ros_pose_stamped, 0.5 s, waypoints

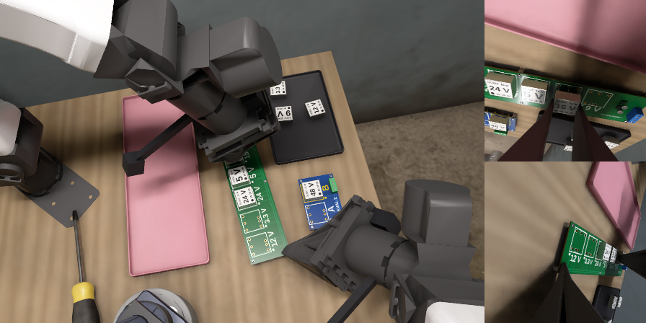R 176 -80 18, 4 78 -62, -3 63 78, 0. L 247 67 34, 29 -24 -93, 63 78 -1, 24. Camera 76 -133 562, 29 30 -91, 58 -81 -9
right_pose: {position: {x: 0.1764, y: -0.0803, z: 0.0182}, orientation: {x: -0.006, y: 0.901, z: 0.433, w: 0.025}}
right_gripper: {position: 0.0000}
left_pose: {position: {x: 0.2473, y: 0.0672, z: 0.0340}, orientation: {x: 0.326, y: 0.926, z: -0.067, w: 0.180}}
left_gripper: {position: 0.0238}

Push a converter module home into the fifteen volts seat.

right_pose: {position: {x: 0.1765, y: -0.0800, z: 0.0183}, orientation: {x: -0.007, y: 0.901, z: 0.433, w: 0.025}}
left_pose: {position: {x: 0.2474, y: 0.0670, z: 0.0296}, orientation: {x: 0.328, y: 0.926, z: -0.063, w: 0.177}}
left_gripper: {position: 0.0138}
